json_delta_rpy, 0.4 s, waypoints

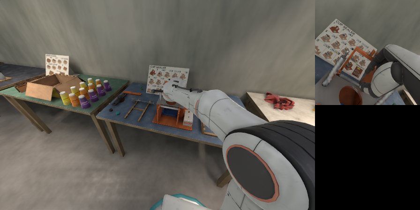R 731 242 196, 52 -2 -85, 85 -3 52, 17, tips 21 39 177, 22 93 178, 9 62 105, -14 58 92, -30 56 82. Base. Head 15 37. Camera 25 180 606, 77 21 -60, 26 -97 0

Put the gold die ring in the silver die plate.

{"arm": {"position": {"x": -41.9, "y": -28.0, "z": 35.8}, "rotation": {"roll": 0.6, "pitch": 2.8, "yaw": -3.7}, "grip": 0.41, "thumb": {"thumb_x": -0.2, "thumb_y": -27.9, "thumb_z": 0.0}, "index": {"index_x": -0.8, "index_y": 28.6, "index_z": 0.1}, "middle": {"middle_x": -0.2, "middle_y": -0.2, "middle_z": 0.1}, "ring": {"ring_x": -0.1, "ring_y": 0.1, "ring_z": 1.3}, "little": {"little_x": 0.1, "little_y": -1.0, "little_z": 2.7}}, "base": {"forward": 0.1, "left": 0.0, "turn_left": 0.0}}
